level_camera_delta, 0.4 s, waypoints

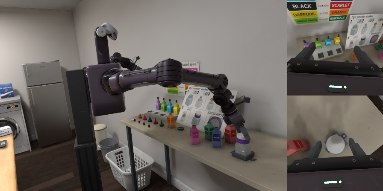R 436 394 880, 44 90 -3, -6 -1 -100, 77. L 20 145 1564, 79 61 12, 22 -9 -97, 110. Base. Camera 509, -2 18 98, 100 9 0

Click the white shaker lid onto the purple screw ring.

R495480499501500501500 L500500501
